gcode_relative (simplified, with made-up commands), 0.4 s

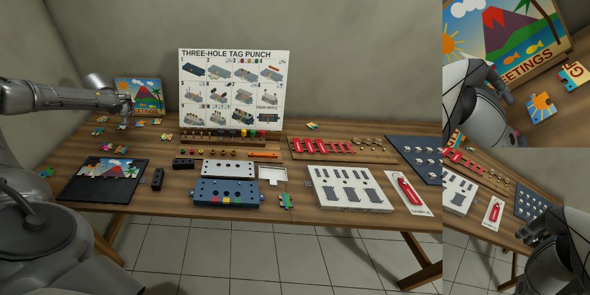R 479 -427 1050, 0 0 -100, 99 14 0, 104, tips 9 -10 133, 25 112 135, 7 113 135, -11 113 131. L 597 747 884, 0 0 -100, -86 -51 0, 31, tips 14 -18 122, 17 -83 124, 7 -47 80, -11 -44 71. Base. Head 28 42. Camera 128 40 1384, 66 35 -67, 47 -88 0

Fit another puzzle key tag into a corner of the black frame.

T2 G91 G1 X19.8 Y-2.3 Z-20.0 A-0.1 B0.1 C0.5 S30.7
